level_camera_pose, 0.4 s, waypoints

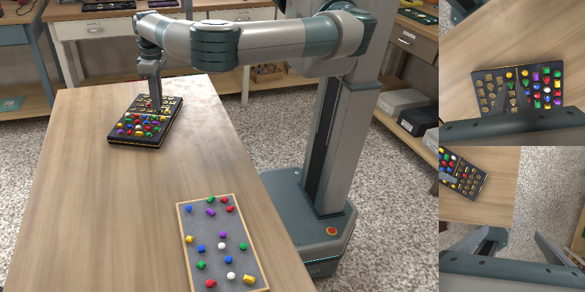R -122 370 1318, 0 100 0, -21 0 98, 128. L -202 567 977, 0 100 0, -16 0 -99, 20. Base. Camera 629, 0 60 80, 100 0 0
R470593579500600500479500598128 L449642494500600500484500401020 B500500500

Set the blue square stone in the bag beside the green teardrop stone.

L459640463500600500530500405023
